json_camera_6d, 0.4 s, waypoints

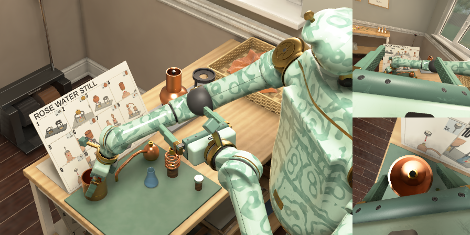R -271 206 1693, -40 67 63, 12 -64 76, 106. L 23 9 1190, -52 -50 70, 86 -35 39, 110. Base. Camera 1319, 0 -76 -65
{"right": {"position": [-0.271, 0.206, 1.693], "rotation": [-0.907, -0.382, -0.177, 0.121, -0.640, 0.759], "gripper": 0.106}, "left": {"position": [0.023, 0.009, 1.190], "rotation": [-0.049, -0.795, -0.605, 0.856, -0.346, 0.385], "gripper": 0.110}, "base": [0.000, 0.000, 0.000]}

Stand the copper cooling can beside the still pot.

{"right": {"position": [-0.274, 0.210, 1.697], "rotation": [-0.906, -0.384, -0.179, 0.121, -0.640, 0.759], "gripper": 0.106}, "left": {"position": [0.023, 0.009, 1.190], "rotation": [-0.049, -0.795, -0.605, 0.856, -0.345, 0.385], "gripper": 0.110}, "base": [0.000, 0.000, 0.000]}
